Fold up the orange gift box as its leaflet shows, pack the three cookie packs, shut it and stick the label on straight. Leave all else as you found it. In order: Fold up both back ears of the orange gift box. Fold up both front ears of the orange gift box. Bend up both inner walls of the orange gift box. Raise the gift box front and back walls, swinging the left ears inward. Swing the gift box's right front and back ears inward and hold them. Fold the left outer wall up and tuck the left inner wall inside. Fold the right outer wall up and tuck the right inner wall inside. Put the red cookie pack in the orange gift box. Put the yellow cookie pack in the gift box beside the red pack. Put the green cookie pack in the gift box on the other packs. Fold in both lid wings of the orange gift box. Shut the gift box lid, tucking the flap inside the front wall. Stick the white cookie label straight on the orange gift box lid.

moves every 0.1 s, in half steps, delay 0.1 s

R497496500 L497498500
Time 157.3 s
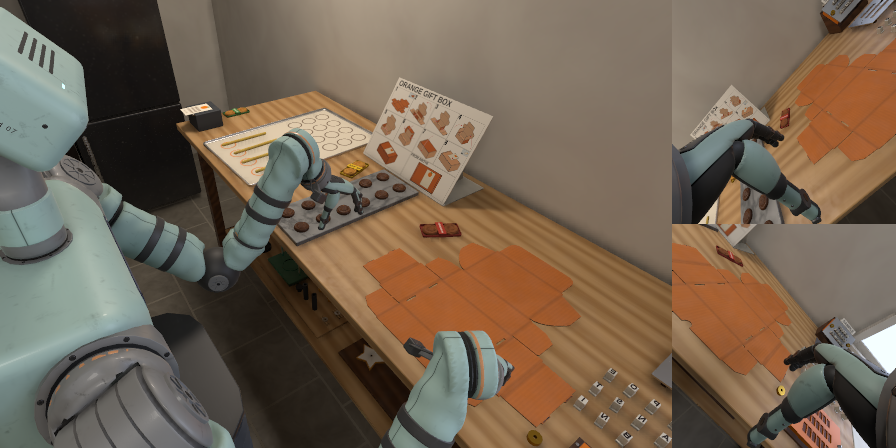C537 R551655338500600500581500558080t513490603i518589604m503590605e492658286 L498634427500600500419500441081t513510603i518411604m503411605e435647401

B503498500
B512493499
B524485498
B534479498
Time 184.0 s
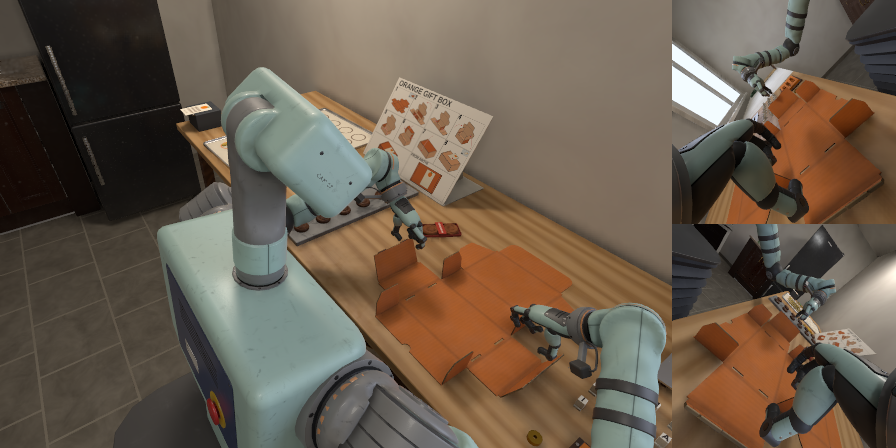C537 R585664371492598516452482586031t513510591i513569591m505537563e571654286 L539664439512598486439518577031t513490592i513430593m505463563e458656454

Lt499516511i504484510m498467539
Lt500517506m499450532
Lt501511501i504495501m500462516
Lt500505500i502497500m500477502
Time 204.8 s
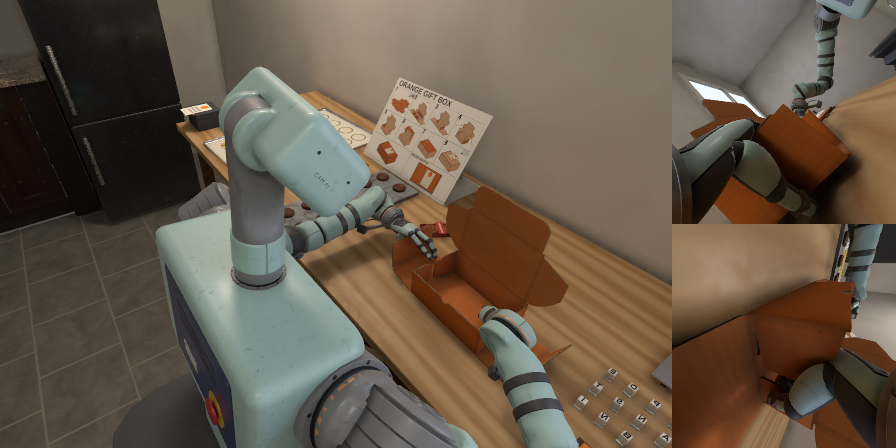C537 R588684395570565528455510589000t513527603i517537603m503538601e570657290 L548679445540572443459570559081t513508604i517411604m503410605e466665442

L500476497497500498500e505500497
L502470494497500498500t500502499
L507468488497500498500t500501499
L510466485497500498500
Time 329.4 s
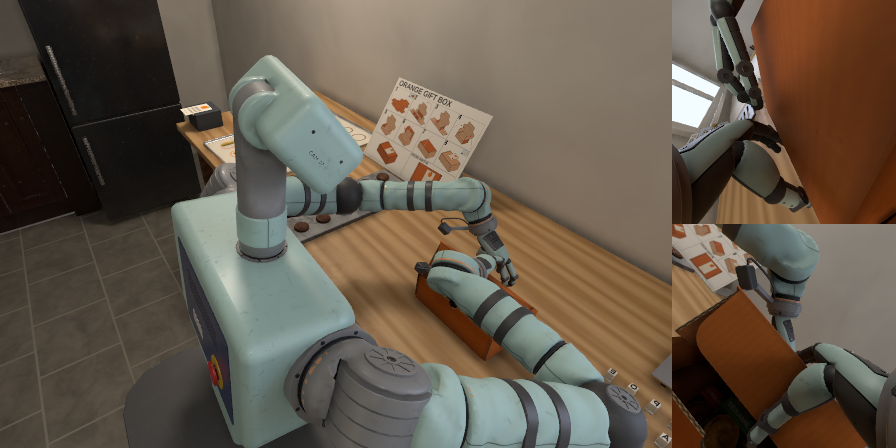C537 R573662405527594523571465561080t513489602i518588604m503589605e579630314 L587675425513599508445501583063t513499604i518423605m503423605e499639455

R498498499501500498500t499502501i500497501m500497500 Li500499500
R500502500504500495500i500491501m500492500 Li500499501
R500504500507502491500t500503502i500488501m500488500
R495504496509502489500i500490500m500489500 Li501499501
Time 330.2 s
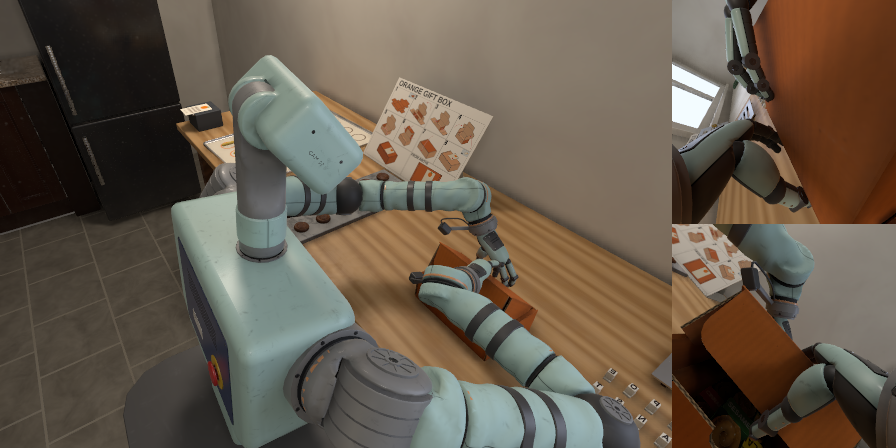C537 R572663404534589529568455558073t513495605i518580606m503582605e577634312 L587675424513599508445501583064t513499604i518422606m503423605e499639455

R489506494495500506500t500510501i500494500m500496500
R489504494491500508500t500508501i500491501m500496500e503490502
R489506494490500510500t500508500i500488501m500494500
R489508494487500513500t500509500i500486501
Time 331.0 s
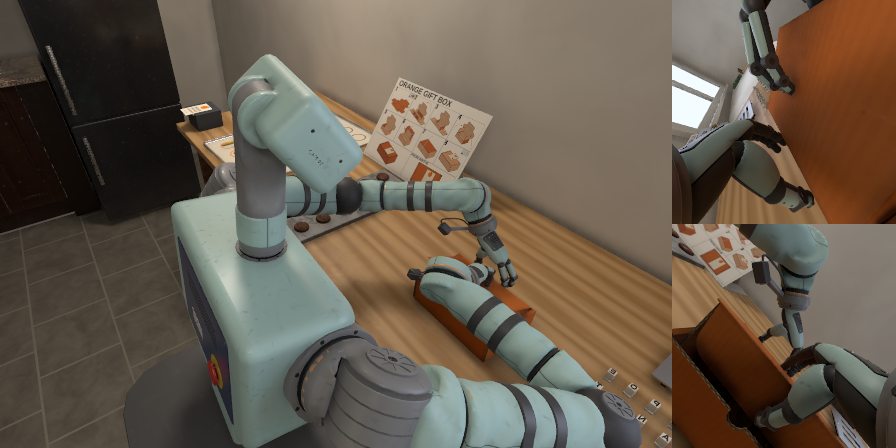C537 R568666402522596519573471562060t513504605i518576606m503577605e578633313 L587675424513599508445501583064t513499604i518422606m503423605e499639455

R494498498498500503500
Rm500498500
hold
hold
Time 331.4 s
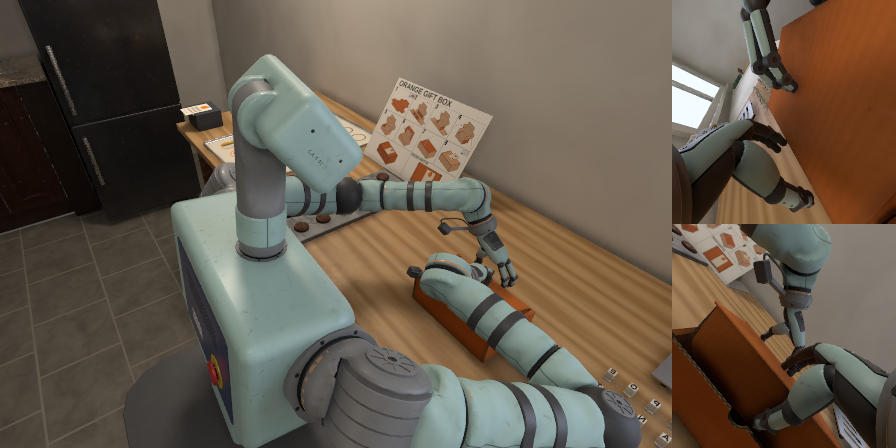C537 R567666402520596517573474563063t513501605i518577605m504578605e578633314 L587675424514599508445501583064t513499604i517422606m503423605e499639455

R496498499496498505500t500502500i500498500m500499500 L492460519t500494500i500504500m500506500
R496498499492498507500t500501500i500500501m501500500 L486424540t500488500i500510500m500511500
R496498499492498507500t500499500i500501500m500501500 L474422549t500488500i500511500m500512500
R493500499494500508500t500499500m500501500 L459436552t500489500i500511500m500512500
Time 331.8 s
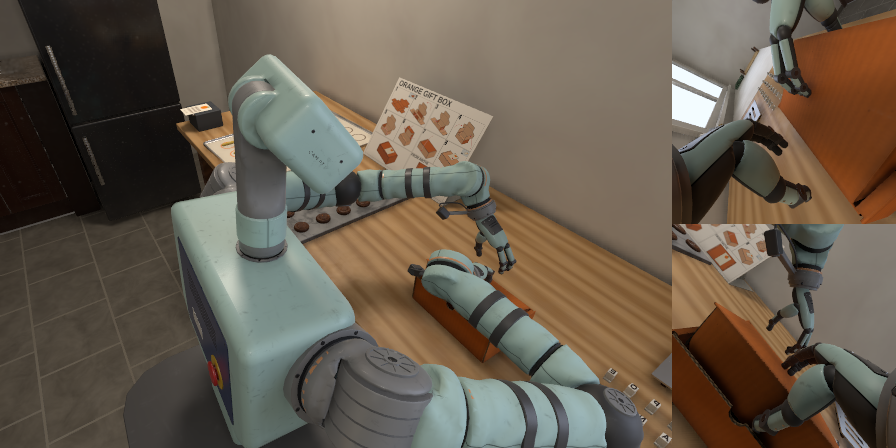C537 R567665401517597514574478564068t513499605i518580605m503579605e578632314 L585665430514599508445501583050t513492605i517428606m503430606e498635458

R493500499493500509500t499499500i500501500m500501500 L442454556t500490500i500511500m500505500
R494498498488500511500t499499500i500501500m500501500 L430468559t500496500i500505500m500506500
R492496497487500513500t500493499i500505500m501509500 L421476558t500497500i500505500
R491496495488498511500t500493499i501509499m501510501 L419480551t500501500m500501500
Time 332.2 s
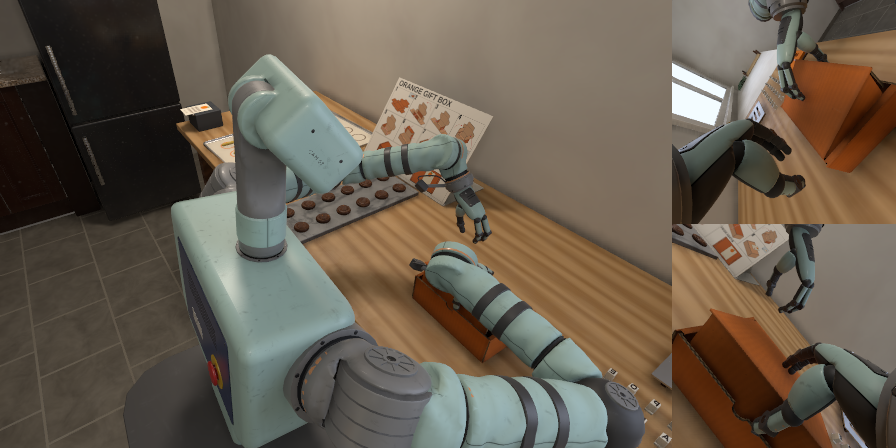C537 R566665401510599508575487565073t513497605i517583605m503583605e579630315 L573656443514599508445501583031t513482605i517439606m503439606e488631469

R491496495490498513500t500494499i501508498m501510500 L419482535494500501500t501492499i500508499m500503499
R492496494491500511500t500497499 L417488518490500500500t500498500i500501500m500501500
R492498494491500511500i501502499 L413494500481500498500t500495499i500503499m500503499
R492500494488500511500i501500500m500500501 L411500483472500496500t499501500i500498500m501500500
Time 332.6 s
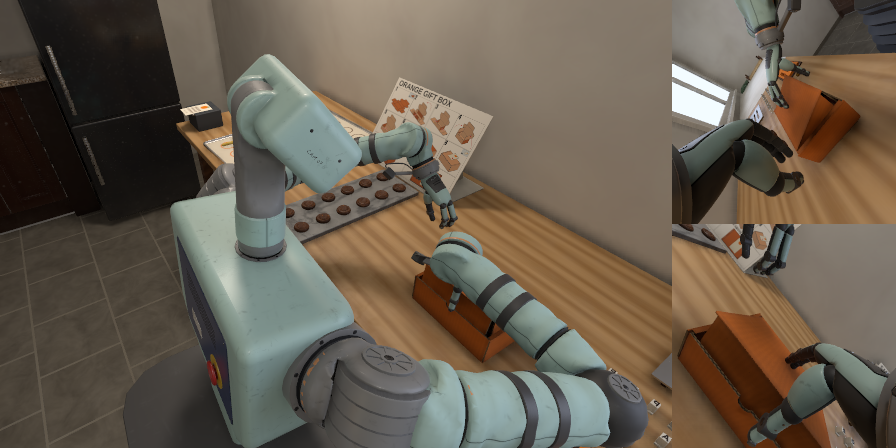C537 R564665400501600501575498566080t513490603i518593602m504595604e579627316 L555653449515599503445506583023t513478604i517444605m503442605e471631478

R491506493487500513500i501497501m500497501 L410504469469500494500
R487512490488500511500i500495502m500495502 L410506459467500494500m500499500
R489516491494500508500i500494502m500492502 L411506455467502494500e407542488
R495518493i499498501m500491502 L417506457468502495500
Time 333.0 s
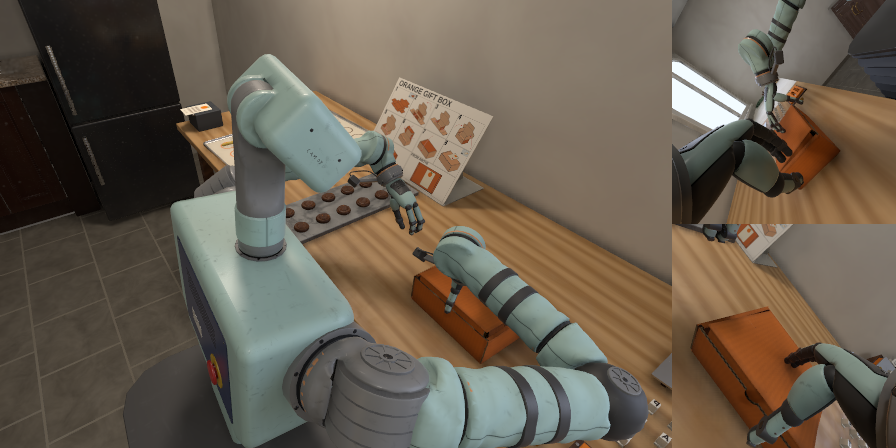C537 R562667398493600494575509565080t513490603i518590604m503597604e579626318 L536654442520596481445527579024t512479604i517443605m504442605e450637480

R498512496499500502500m500490501 L448504472480500497500
Ri500501500m500490501
Rm500490502 L498500496
R501504496m500491502
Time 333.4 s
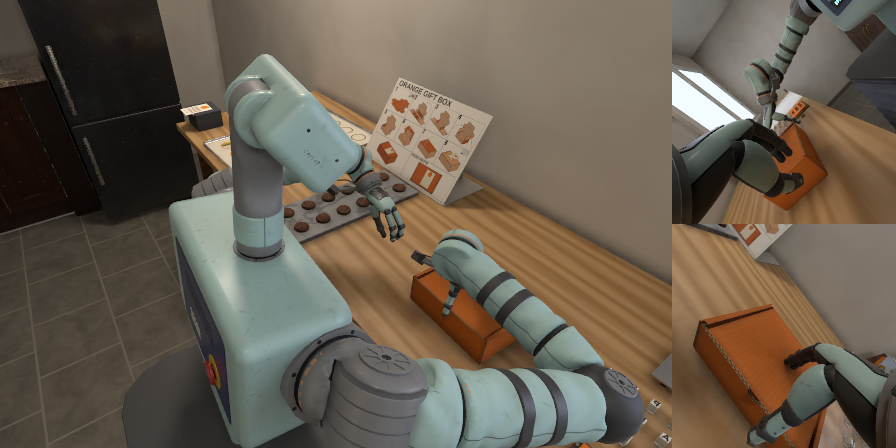C537 R561668398493600494575509565080t513490603i518589604m503593604e579627318 L526655438522593470446538576024t512479604i517442605m503442605e437642478

Rm500491502
Rm500491502
hold
Rm500490502
hold
Rm500490502
Rm500491503
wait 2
Rm500491502
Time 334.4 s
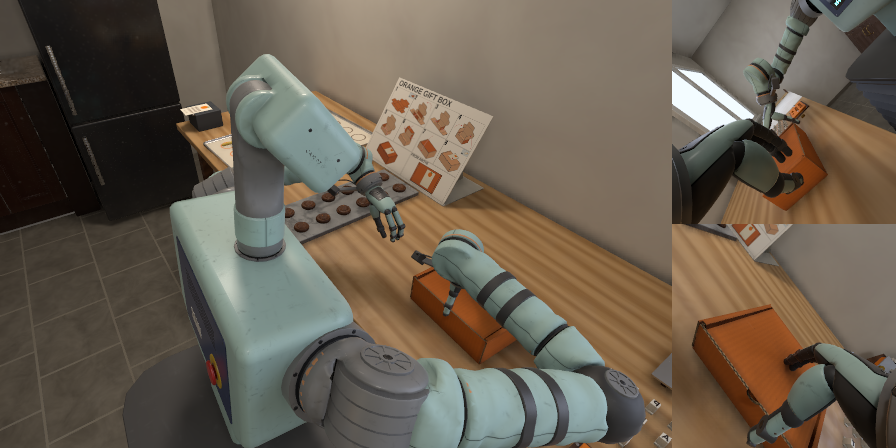C537 R562668398494600494575509566080t513490603i518589604m504590606e579627317 L526655438522593470446538576024t512479604i517442605m503442605e437642478

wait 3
R495470491498498503500t500505501i500496501m500492501 L497496488
R488440486500496503500t500512501i500489501m500491500 L495498481
R486444482506484499500t500516501i500485501m500492499 L492498478
R486470473510472497500t500514501i500488500m500491499 L490496477
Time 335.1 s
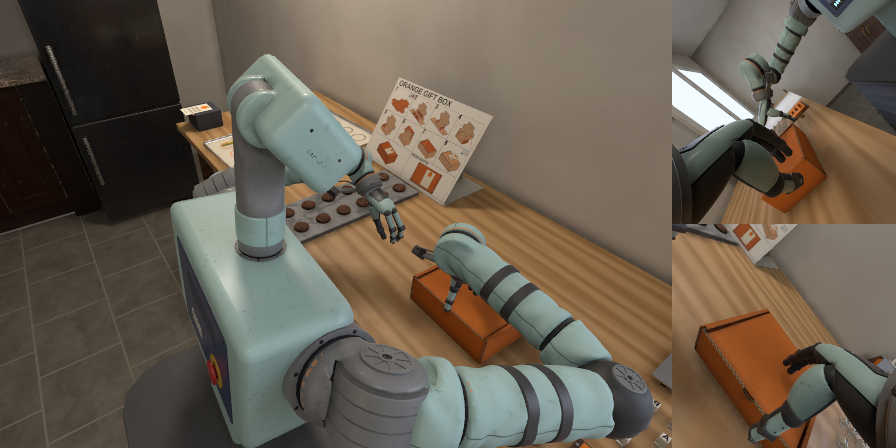C537 R560662397493600494574509567076t513495604i518584605m504582606e580622317 L526655436522593470446537576024t512479604i517442605m503442605e437642478

R485488470511468499500t500513500i500489500m500489499 L491496475
R485494470513468500500t500513500i500488500m500488500 L493498477
R485494470514468498500t500512500i500488500m500488500 L495498478
R485494470514468498500t500506500i500493500m500488500 L493498479
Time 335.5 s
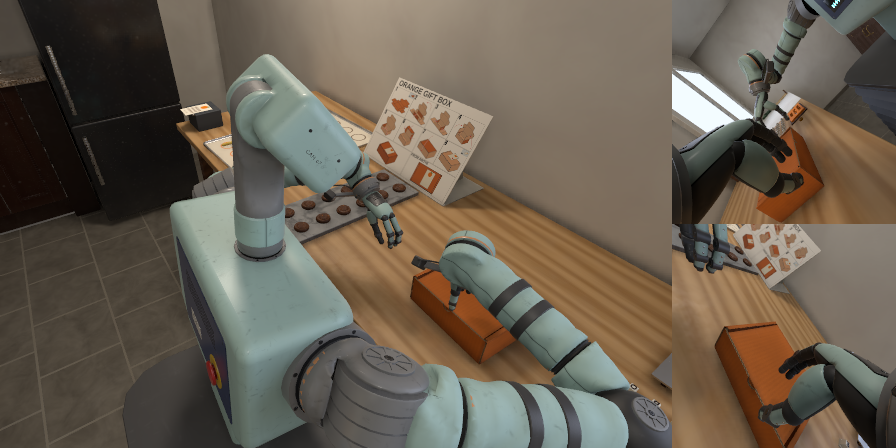C537 R557658392495600501557502582044t513512605i518568606m504570605e580625306 L524655431522593470446537576024t512479604i517442605m503442605e436643477

R485494470514468498500t500507499i500495499m500497499 L492498478
R485494470512468497500t499500500i500497500m500498500 L492496478
R485494470512466497500t500503499i500496499m500498499 L492496478
R486496473514466498500t501514496i499490497m500493498 L492498478
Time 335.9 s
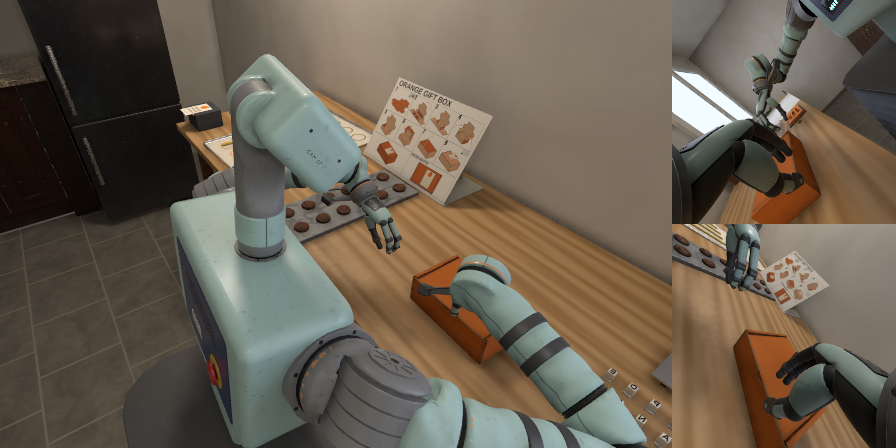C537 R554657386496599510535492593028t513520604i518560605m504561605e578629292 L523655427522593470446537576024t512479604i517442605m503442605e435643477

R486496473514468498500t501500500i499500500m499500500 L493498479499502502500
R485496470512468497500t501508498i500495499m500498500 L493498479
R485494470511466499500t499494502i500505502m500501501 L492498478
R484494472512466497500 L491498480
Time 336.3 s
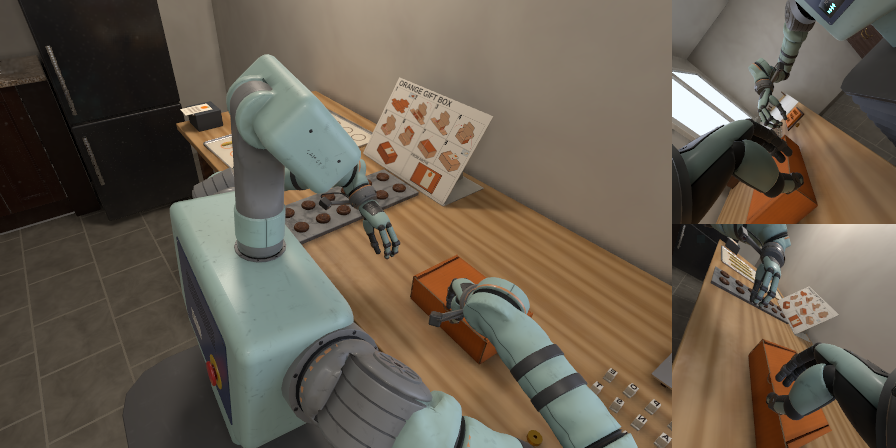C537 R551657380494598519511482598019t513525603i517555604m503558604e573630279 L522655423521593469446537576024t512479604i517442605m503442605e436643477

R486494473514468498500i500504501 L492498481
R486496473514468498500 L492498478
R487496472512466497500e482494465 L492498478
R487496472512466497500t500499500 L492498481
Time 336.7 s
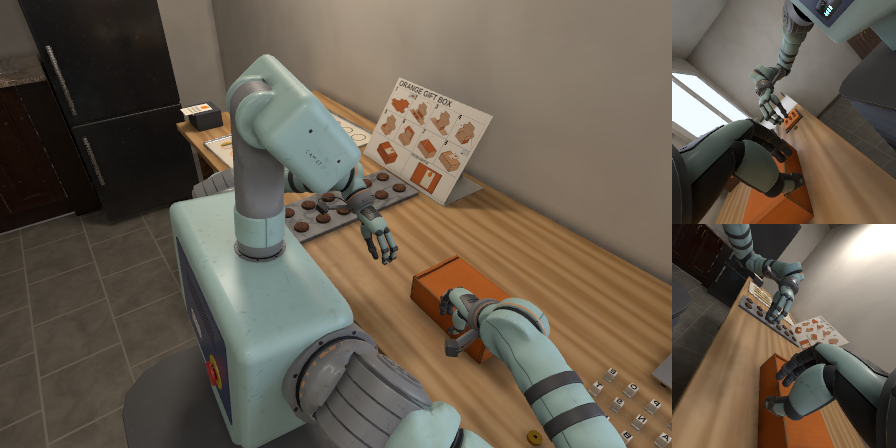C537 R548656375490596527486472595024t513521604i517558605m504558605e569627269 L520655418521593469447537576024t512479604i517442605m503442605e436644477

R486494473512468497500 L492498481
R487494474512470497500 L492496481
R491496485508480499500 L494496488
hold
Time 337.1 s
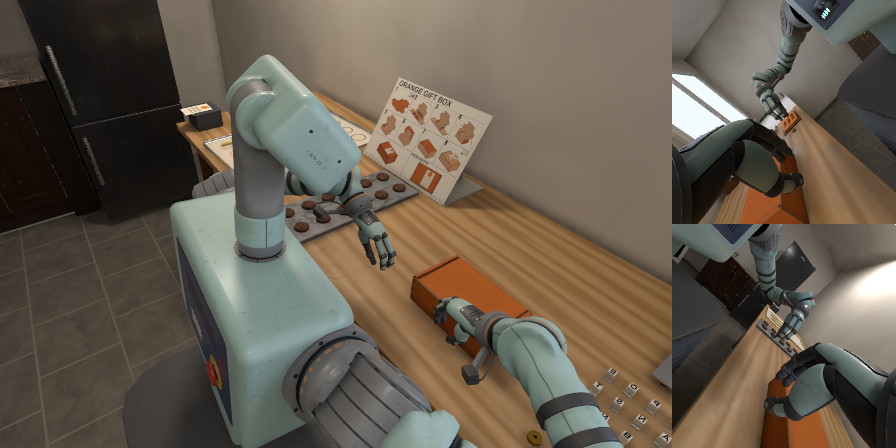C537 R545655369485593533463464586024t513521604i517558605m504558605e565627263 L518655414521593469447537576024t512479604i517442605m503442605e436644477

R498498499 L498498499
hold
hold
B500502501
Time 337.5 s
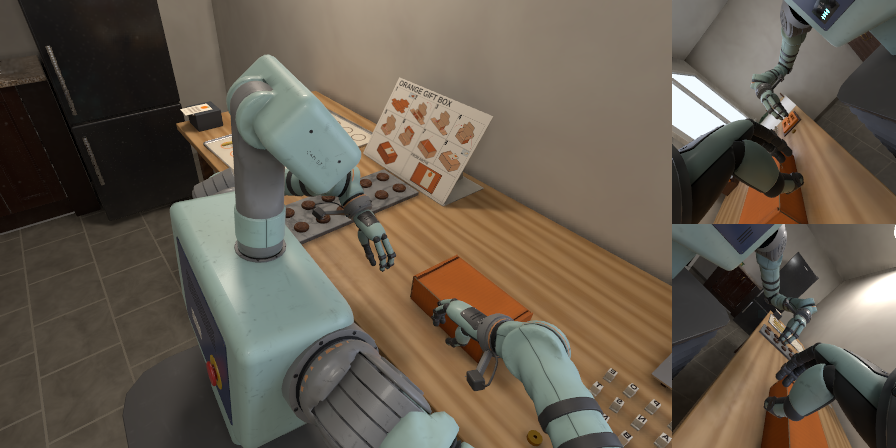C537 R545655368484593534461462584025t513521604i517558605m504558605e565627263 L518655414521593469447537576024t512479604i517442605m503442605e436644477

B500508503
B501514505
B501520508
B501526510
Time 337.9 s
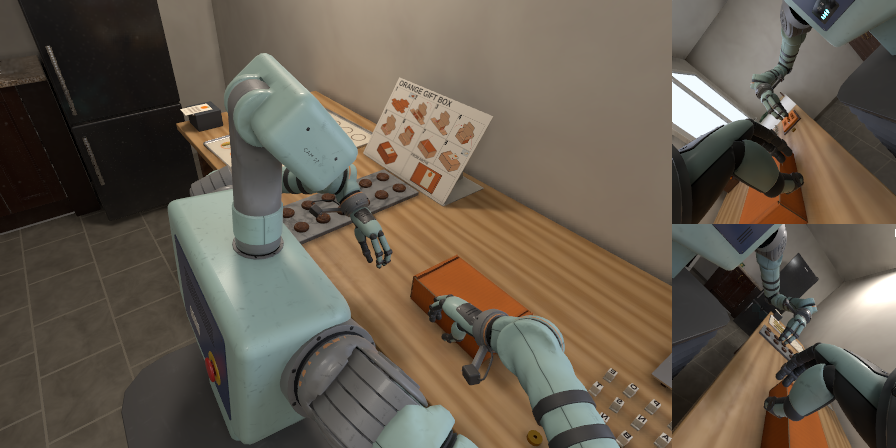C537 R543655372483593534460462583025t513521604i517558605m504558605e564627266 L516655417521593470446537575024t512479604i517442605m503442605e434644479

B501532512
B502537513
B502542515
B502547517
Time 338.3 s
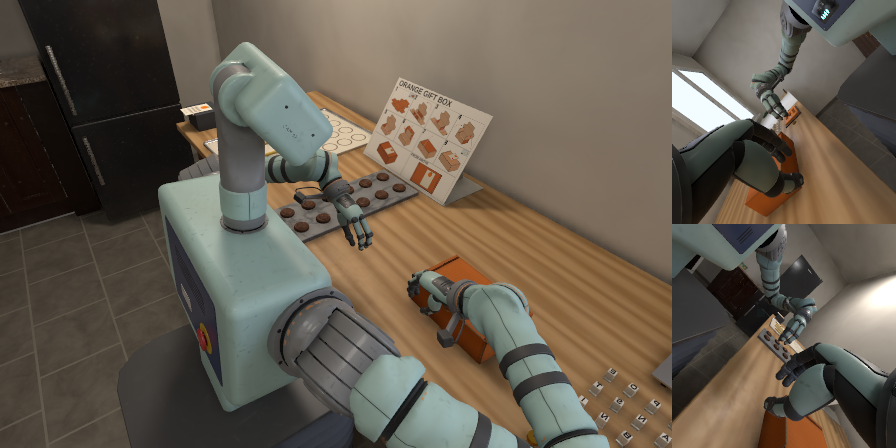C537 R535655389482593533457462582025t513521604i517558605m504558605e561627282 L506655433522593470443537573024t512479604i517442605m503442605e423644490

B502551519
B502555521
B502559522
B502562523
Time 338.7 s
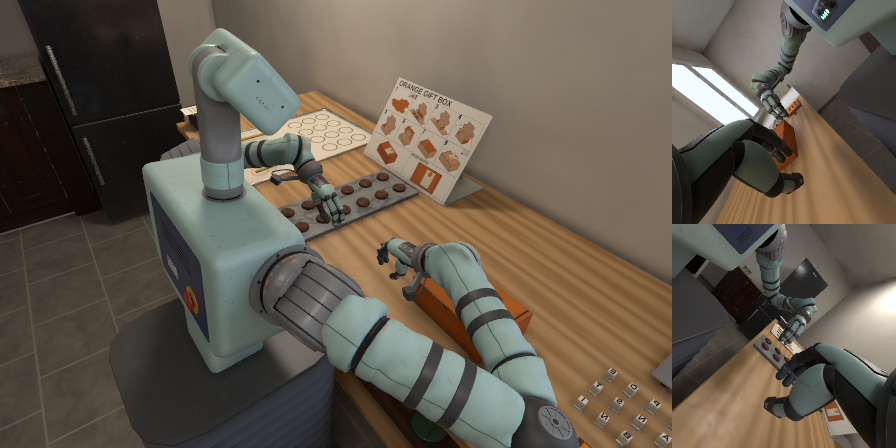C537 R521655413480593532452462579025t513521604i517558605m504558605e554627307 L490655456524593472439537570024t512479604i517442605m503442605e404644507

B502565524
B502568525
B502570526
B502571527
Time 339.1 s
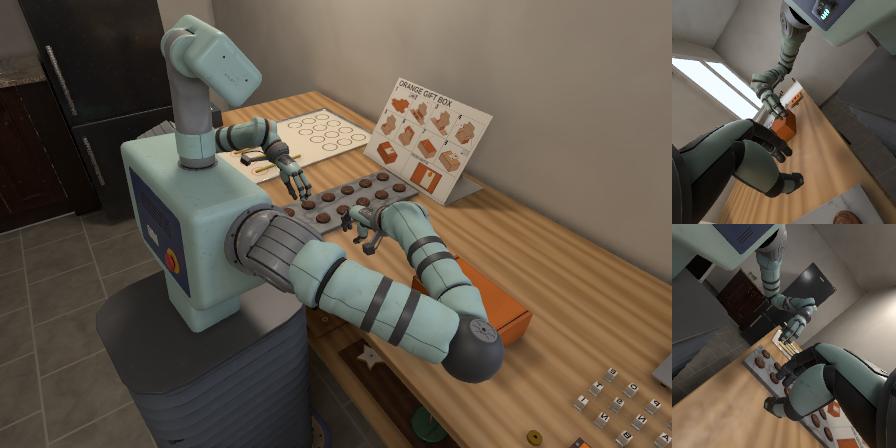C537 R502655443478593530446462575025t513521604i517558605m504558605e543627339 L468655483526593473434537565024t512479604i517442605m503442605e379644527

B502572527
B502573527
B502573527
B502572527
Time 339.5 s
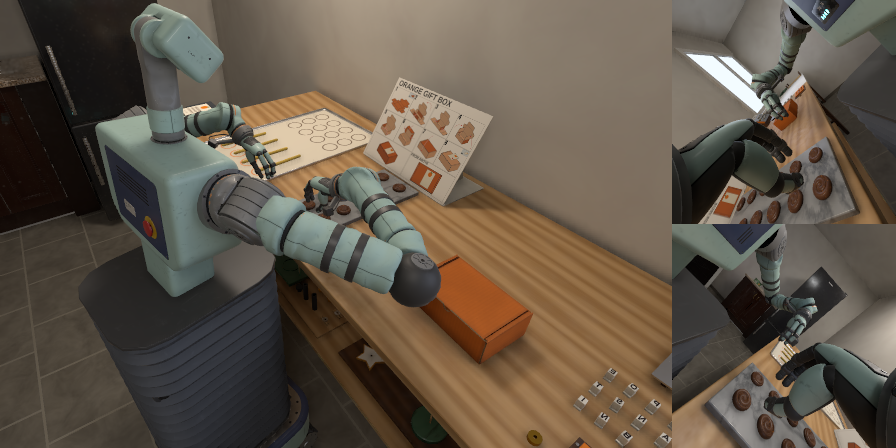C537 R478655474475593528440463571025t513521604i517558605m504558605e528627373 L441655511528593476428537559024t512479604i517442605m503442605e349644547

B502571526
B502570526
B502568525
B502566525
